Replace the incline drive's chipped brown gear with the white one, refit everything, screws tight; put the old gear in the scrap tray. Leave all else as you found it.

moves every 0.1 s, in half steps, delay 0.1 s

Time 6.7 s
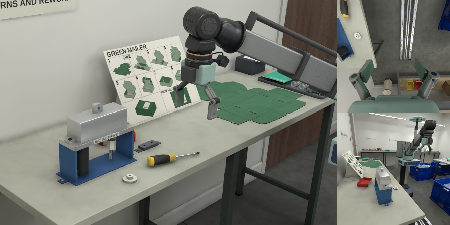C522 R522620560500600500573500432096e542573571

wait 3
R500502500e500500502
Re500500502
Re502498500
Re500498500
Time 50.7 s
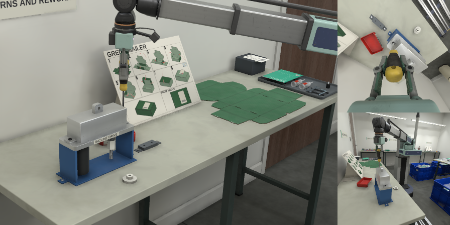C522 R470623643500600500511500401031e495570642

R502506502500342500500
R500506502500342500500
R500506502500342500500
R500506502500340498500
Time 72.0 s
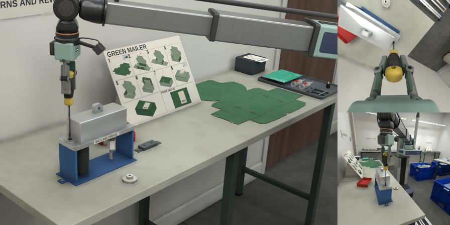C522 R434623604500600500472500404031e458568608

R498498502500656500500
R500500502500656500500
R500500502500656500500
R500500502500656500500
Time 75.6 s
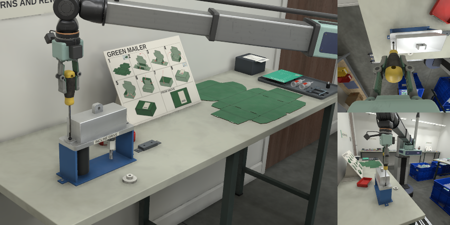C522 R434622605500600500575500566031e458568609

R502498498500654500500
R500498498500656500500
R500498498500656500500
R500500498500656500500
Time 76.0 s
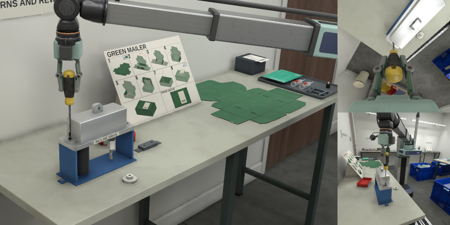C522 R434622605500600500599500489031e459568609

R500500498500656500500
R500500498500656500500
R498500498500656500500
R498500498500656500500
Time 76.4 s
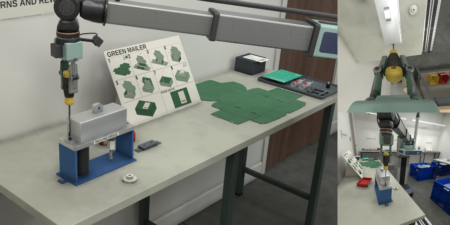C522 R434622605500600500556500417031e459568608

R498500500500656500500
R498500500500658500500
R498498500500658500500
R498498500500658500500
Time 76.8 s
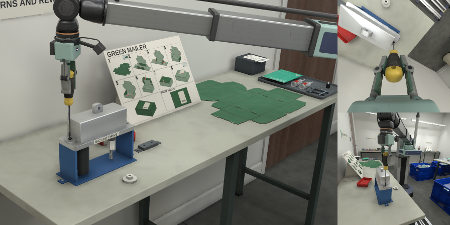C522 R434622604500600500473500404031e459568608

R498498500500656500500
R498500502500656500500
R500500502500656500500
R500500502500656500500
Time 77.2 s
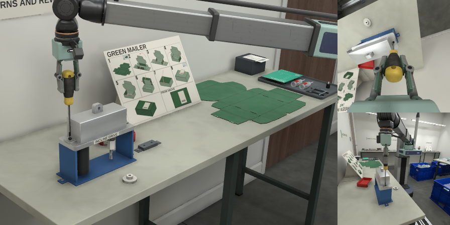C522 R434622604500600500409500459031e458568608

R500500502500656500500
R500500502500650500500
R500506502500610500500
R500514502
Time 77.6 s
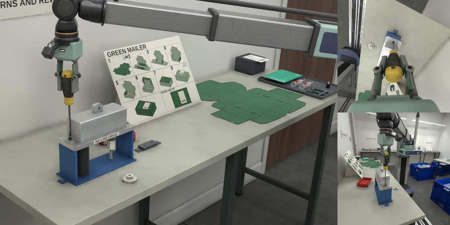C522 R434622605500600500409500542031e458568608

hold
hold
R500504500
hold
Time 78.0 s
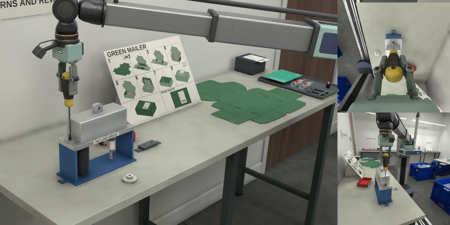C522 R434624605500600500424500565031e458570609

hold
R500504500500452500500
R500506498500404500500
R500506498500364500500
R500506498502348500500
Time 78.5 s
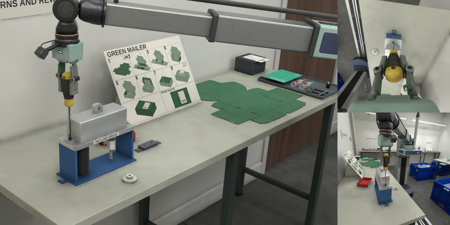C522 R434624605500600500413500550031e458570609

R500506498500344500500
R500506498500342500500
R500506500500342500500
R502506500502340500500
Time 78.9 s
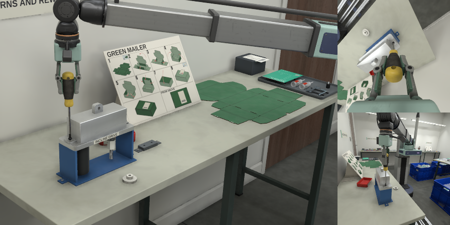C522 R434624605500600500405500469031e458570608

R502506500502340500500
R502506500502340500500
R500506502502342500500
R500506502502342498500
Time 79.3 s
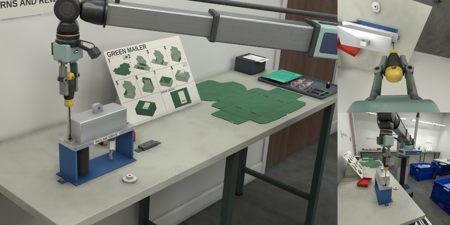C522 R434624604499600499463499407031e459570608

R500506502502342500500
R500506502502342500500
R499506504502340500500
R499506504502340500500
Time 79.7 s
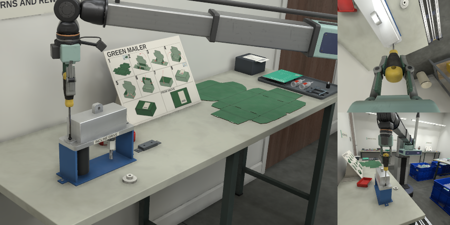C522 R434624605500600499547500412031e459570608

R499506504502340500500
R499506504502342500500
R498506502502342500500
R498506502502342500500
